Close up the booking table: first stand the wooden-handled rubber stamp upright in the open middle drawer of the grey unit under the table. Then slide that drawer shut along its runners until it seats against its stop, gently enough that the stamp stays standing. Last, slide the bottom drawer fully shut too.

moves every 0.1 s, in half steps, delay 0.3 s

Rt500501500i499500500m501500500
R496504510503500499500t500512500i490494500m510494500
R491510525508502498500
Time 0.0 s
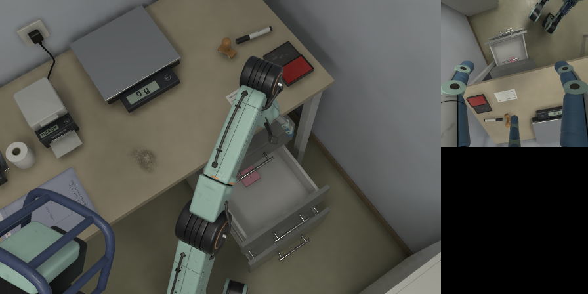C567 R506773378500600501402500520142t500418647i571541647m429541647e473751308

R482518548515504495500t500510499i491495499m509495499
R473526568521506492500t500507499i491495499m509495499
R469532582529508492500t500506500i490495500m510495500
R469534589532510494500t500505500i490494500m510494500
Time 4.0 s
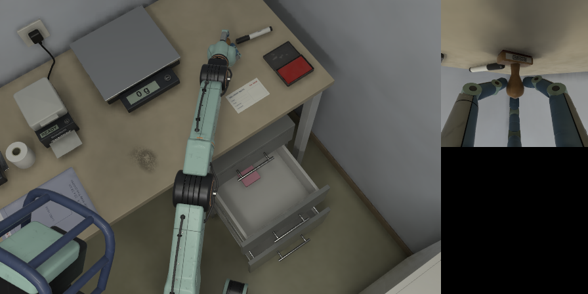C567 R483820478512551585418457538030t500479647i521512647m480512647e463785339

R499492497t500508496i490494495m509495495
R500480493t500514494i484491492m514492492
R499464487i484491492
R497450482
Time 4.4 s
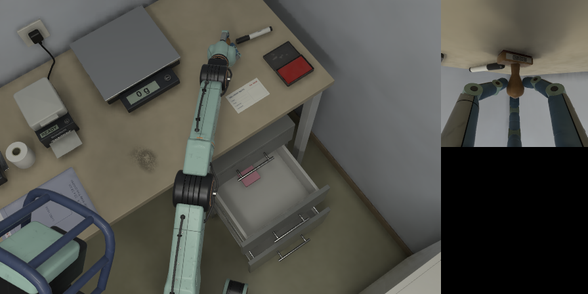C567 R483819478512551585418457538027t500479646i520512647m482510646e463784338

R497454482t500511496i485490493
R499462487
R500480493
R499492497
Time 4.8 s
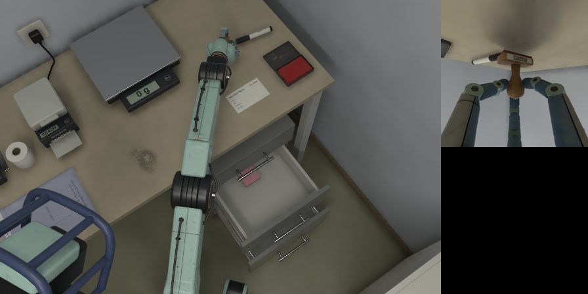C567 R483810474512551585418457538025t500481646i519512646m483510646e463778335

hold
hold
R501500498
R508500484500502500500
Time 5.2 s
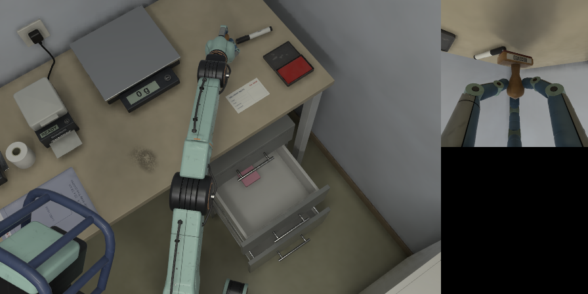C567 R483807473512551585418457538025t500481646i519512647m483510646e462776334

R515498465500504500500
R527498439500506500500t500512494i485489491m514493493
R538500422500508500500
R545498410498510499500i485489492
R547498404497510501500t500514494i483488491m516491492
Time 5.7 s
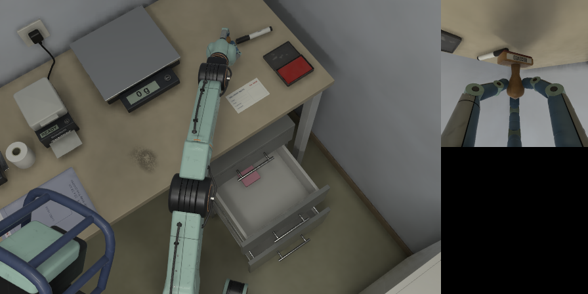C567 R485807468514551585419457539025t500481646i519512647m483510646e463767327

R544500405499510502500t500515493i481487489m518490491
R547500404500512500500t500516492i480486488m518490490
R547498404498514499500
R547498404497514501500
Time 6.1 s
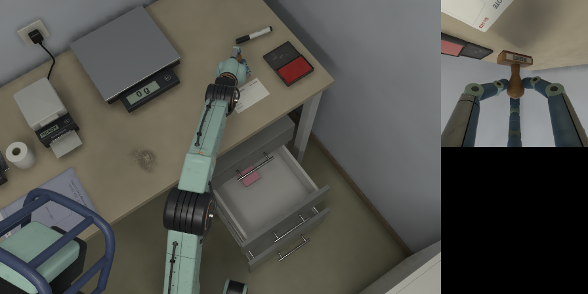C567 R495807448520551584422457545025t500481646i520511646m484510646e463751312

R547500404497514501500
R549500405497514501500
R550500406497516501500
R551504405499516502500
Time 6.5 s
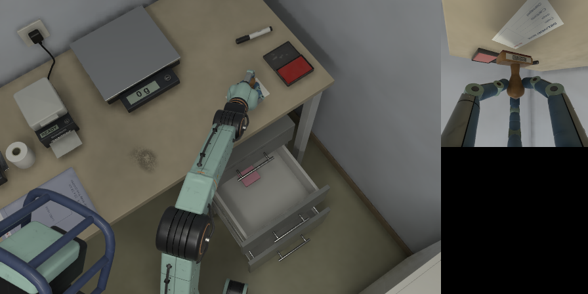C567 R505807427528551581426457552025t500481646i520511646m484510646e462742297

R547514411500516500500
R546526418498516499500
R544544424498516499500
R541564431498514499500
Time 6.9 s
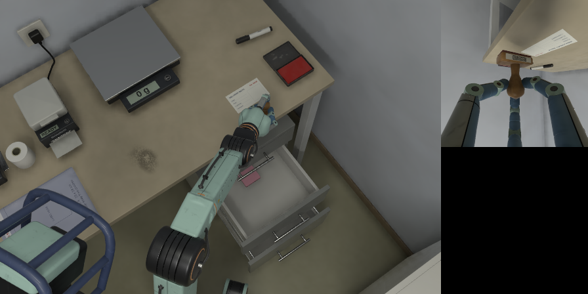C567 R515808406537551578433457560025t500481646i520511646m484510646e459736286

R533584448499510502500t500514493i481487489m516490491
R524596466499506502500t500512495i484489492m513492494
R515602481500506500500t500511495i485490492m512493494
R509604494
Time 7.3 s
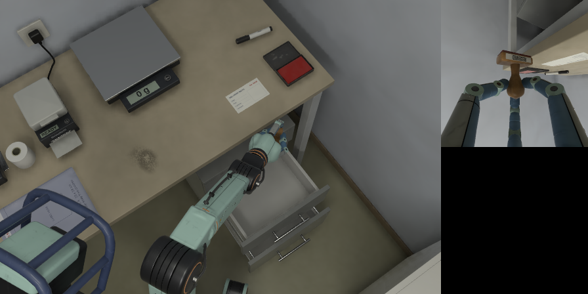C567 R524819390545551573439457567025t500481646i520511646m484510646e460736285

R504608500500504500500
R502608504500506500500
R501608506500510500500
R501606506500512500500
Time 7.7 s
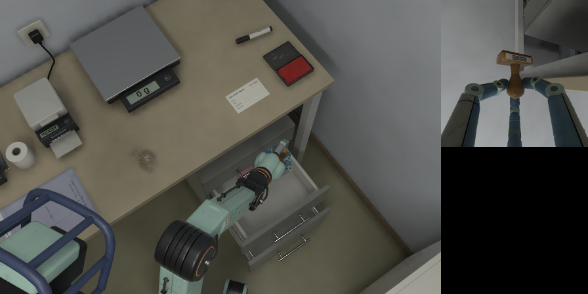C567 R528842387547551572442457569025t500481646i520511646m484510646e468743298

R501608506500514500500t500512495i484489492m513492494
R502604504500514500500i485489492m512493494
R500606504500516500500i484489492m513492494
R501608503500516500500t500514494i482488490m515491492
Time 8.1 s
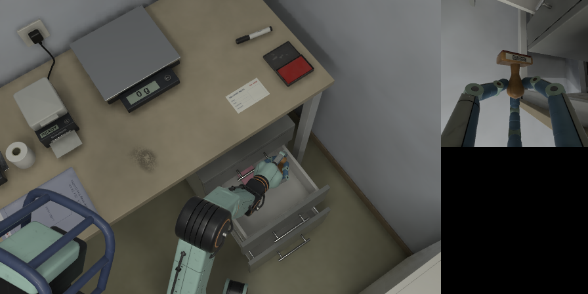C567 R528865388552551568447457573025t500481646i520511646m484510646e475757315

R501608506500514500500t500516493i480487489m517490491
R502604504500514500500t501516492i479486488m517490490
R501604506500512500500
R501606506500510500500
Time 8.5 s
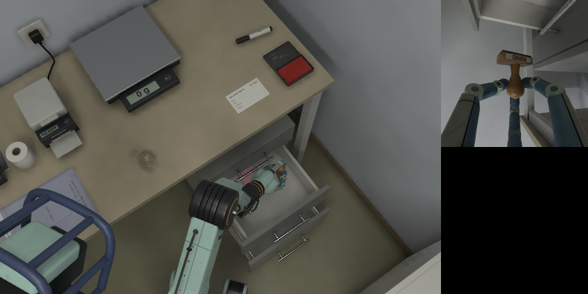C567 R529889388560551561456457579025t500481646i520511646m484510646e478776330

R500604504500508500500
R500606504
R498608506
R498606506
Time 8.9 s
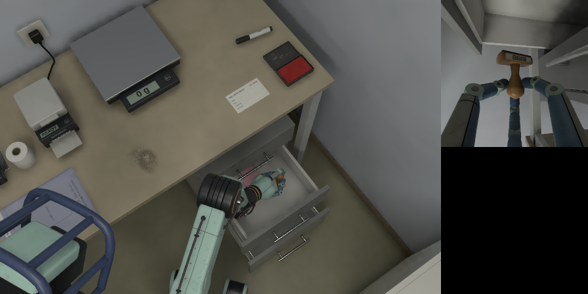C567 R530913389565551556463457582024t500481646i520511646m484510646e480798339

R498602506
R498602506499498502500
R497586505
R498570503500496500500
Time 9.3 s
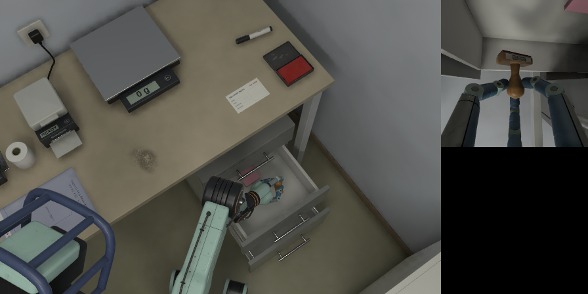C567 R529936391566551555464457583024t500481646i520511646m484510646e481821343

R498544503
R499528502
R500516500t501515493i481487489m515490492
R500512500t501511495i485490492m511493495
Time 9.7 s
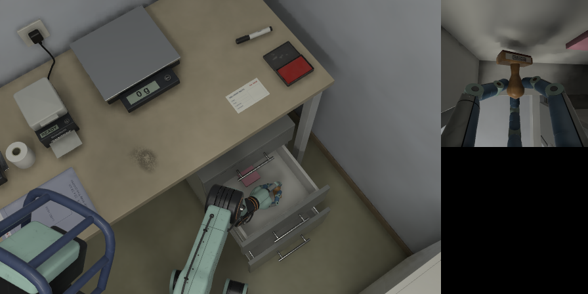C567 R529954391565551556463458583024t500481646i520511646m484510646e481837342

R500508500t501511495
Rt501513494i484488491m514492493
Rt501514494i482486490m517490491
Rt501516492i481485488m519489489
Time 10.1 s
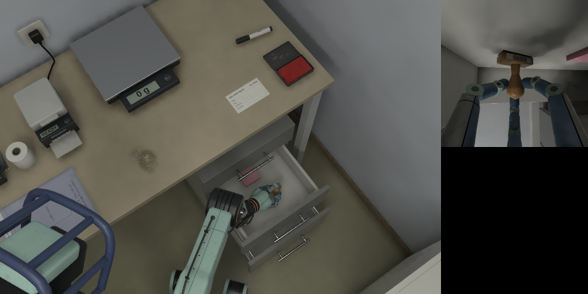C567 R529957392565551556462457582025t500481646i519511646m483510646e480839342

Rt501513494i483487490m516491491
R500504500t500506498i493494497m507496497
R498502499t500499500i501500500m499500500
R498500499t500497500i502501500m498501500
R498500499t500495500i504502500m496502500
R498496496t500485500i512507500m488507500
R494490494t500487500i510505500m488507500
R491478492i506503500m492505500
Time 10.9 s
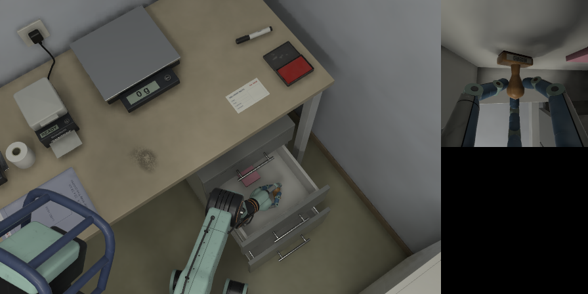C567 R529957392565551556462457582030t500479646i521513646m480511646e480839342

R488464490
R487450487500498500500
R490440486500496500500
R491424485500492500500
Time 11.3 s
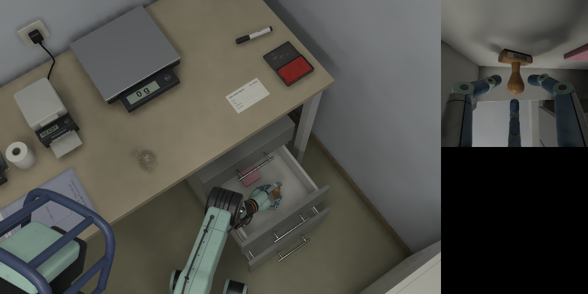C567 R527953390565551556462457582054t500465646i530518647m469518647e480834343

R492412483500490500500m500499500
R493408481502490501500
R494416484503490499500
R496434488501492498500
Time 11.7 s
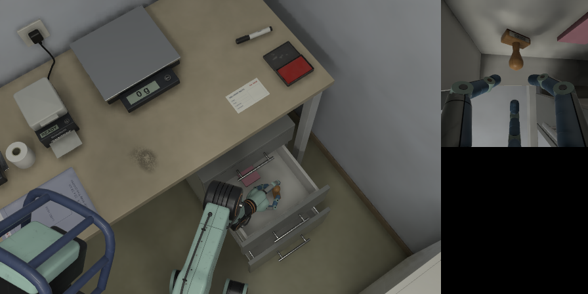C567 R525938387562552559459457580055t500465646i530518647m469518647e481816343

R497454493500494500500
R498476496
hold
hold
